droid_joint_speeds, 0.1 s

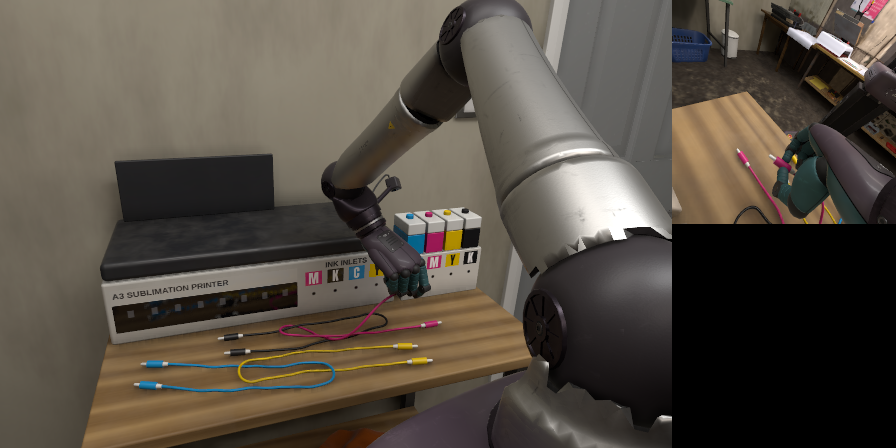R joints 25 61 24 75 137 -86 1, 511 -187 888, 5 -20 -98, -97 -25 0, 1, tips 18 35 106, 19 56 107, 6 45 63, -10 43 56, -22 42 51. Torso joints 725. Base. Camera -62 277 1296, 82 -45 -35, -48 -88 2

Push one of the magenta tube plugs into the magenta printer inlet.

[-0.18, -0.07, 0.07, 0.16, -0.30, 0.14, -0.28, 1.00, 0.000, 0.000, 0.000, 0.000, 0.000, 0.000, 0.000, 0.000, 0.000, 0.000, 0.000, 0.000, 0.000, 0.000, 0.000, 0.000, 0.000, 0.000, 0.00]
